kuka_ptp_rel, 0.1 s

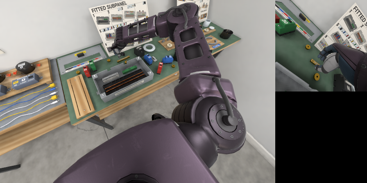R joints 100 38 -121 84 65 -42 62, 625 -176 934, 0 1 -100, 100 4 0, 22, tips 12 22 104, 20 57 105, 5 57 106, -8 34 55, -18 33 50. Torso joints 675. Base. Camera 109 -37 1377, 41 -23 -88, -50 -87 0

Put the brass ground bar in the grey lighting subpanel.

PTP_REL {A1 0.00, A2 -0.14, A3 0.01, A4 -0.05, A5 -0.01, A6 -0.08, A7 0.07}
GRIP(22.3)
SET_base({forward 4.8, left -11.2, turn_left -0.02})
